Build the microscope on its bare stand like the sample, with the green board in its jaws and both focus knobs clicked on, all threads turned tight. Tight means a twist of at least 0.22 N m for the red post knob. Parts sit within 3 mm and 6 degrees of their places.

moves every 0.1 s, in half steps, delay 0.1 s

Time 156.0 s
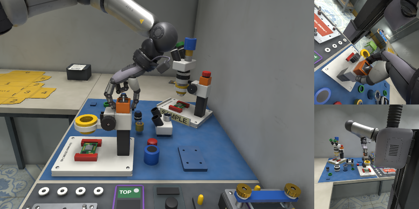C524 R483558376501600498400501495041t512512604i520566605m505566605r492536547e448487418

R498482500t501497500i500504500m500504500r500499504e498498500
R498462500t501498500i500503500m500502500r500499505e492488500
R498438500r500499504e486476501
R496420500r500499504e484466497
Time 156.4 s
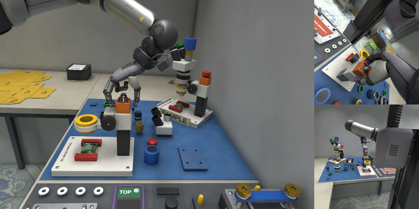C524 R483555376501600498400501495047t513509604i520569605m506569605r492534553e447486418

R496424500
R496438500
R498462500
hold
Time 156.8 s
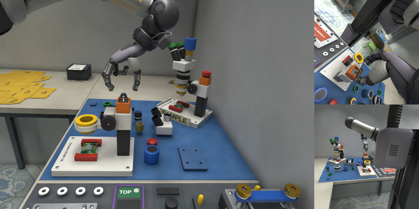C524 R483543376501600498400501495047t513509604i520569605m506569605r492534556e445481418

hold
hold
hold
B500504500
B499515500
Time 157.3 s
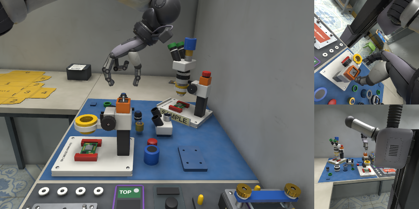C524 R483542376501600498400501495047t513509604i520569605m506569605r492534556e444480418

B497530500
B496544500
B496554500
B496559500
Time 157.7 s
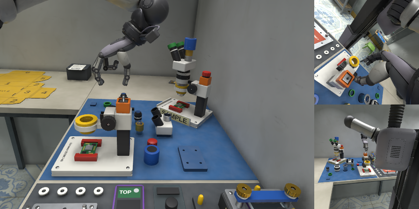C524 R470542378501600498400501495047t513509604i520569605m506569605r492534556e428480421

B496558500
B496551500
B497540500
B498525500
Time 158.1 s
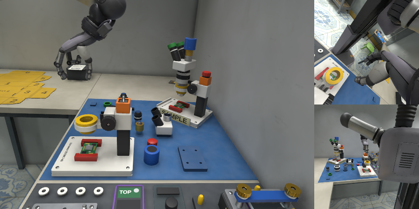C524 R446541382502600498400501495047t513509604i520569605m506569605r492534556e407480424

hold
hold
hold
hold
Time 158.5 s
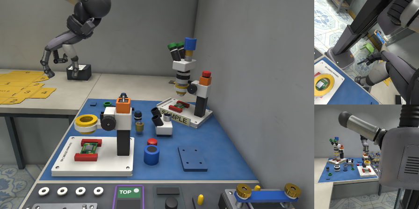C524 R443542383501600498400501495047t513509604i520569605m506569605r492534556e405480425

hold
hold
hold
hold
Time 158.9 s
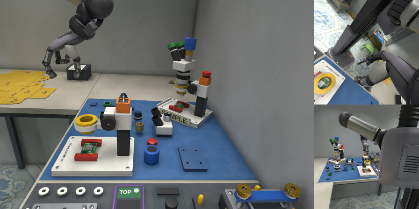C524 R443542383501600498400501495047t513509604i520569605m506569605r492534556e405480425

hold
hold
hold
R510502507500494500500
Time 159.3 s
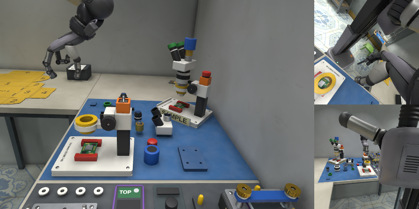C524 R443542383501600498400501495047t513509604i520569605m506569605r492534556e405480425

R527508517500486500500
R548518533500468500500
R561528547500448500500
R569538556500432500500
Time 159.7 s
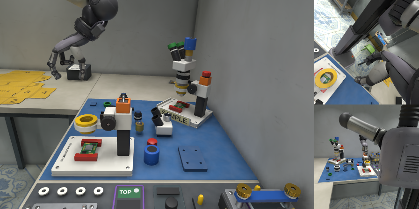C524 R448544386501600498401501485047t513509604i520569605m506569605r492534556e406482425

R573546560502420500500
R575550556502416500500
R577554550502412500500e514548505
R576554542500412500500e512552505
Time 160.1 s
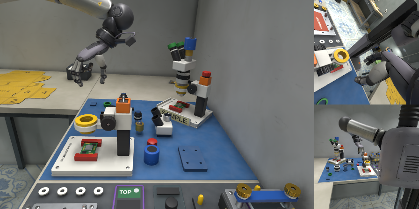C524 R460551395501600499417500444047t513509604i520569605m506569605r492534556e408489425

R576556534500412500500e514552503
R576556526500414500500e512544499
R575556518502416500500e514542497
R575556510502416500500
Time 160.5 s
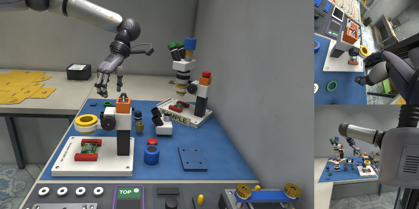C524 R473561401501600499454500411047t513509604i520569605m506569605r492534556e411497425

R576558502500416500500
R578562494500414500500
R579564486500414500500
R581566476500414498500
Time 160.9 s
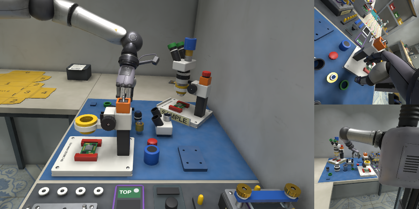C524 R486571401500600500500500400047t513509604i520569605m506569605r492534556e414503424

R580568468500416498500
R572568464500426498500
R560562463500440498500
R542550470500460498500
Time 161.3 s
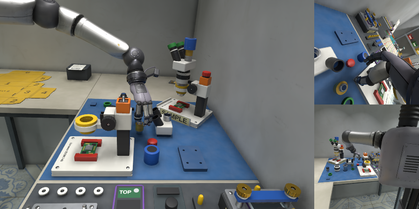C524 R499582397500600500544500410047t513509604i520569605m506569605r492534556e420508420

R527538477
R513526485
R506518492
hold
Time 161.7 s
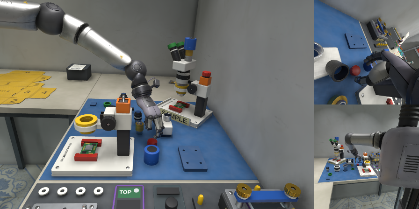C524 R504589393500600500556500417047t513509604i520569605m506569605r492534556e423511416

R500504498
hold
hold
hold
